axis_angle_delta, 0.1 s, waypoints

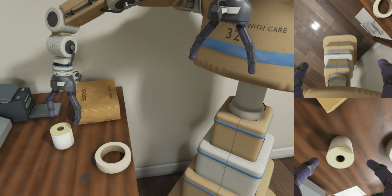R 474 -479 102, 25 5 -97, -18 98 0, 90, tips 0 -53 146, 0 53 147. L 279 -51 337, 0 0 -100, 0 -100 0, 126, tips 0 75 146, 0 -74 147. Camera 802 100 552, -69 -49 -53, -58 81 -1

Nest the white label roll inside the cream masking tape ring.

right position: 0.8 -0.5 -0.2; rotation: -0.47 -0.86 -0.19 0.7; gripper: 9.0; index: 0.0 0.0 0.0
left position: 0.0 0.0 0.0
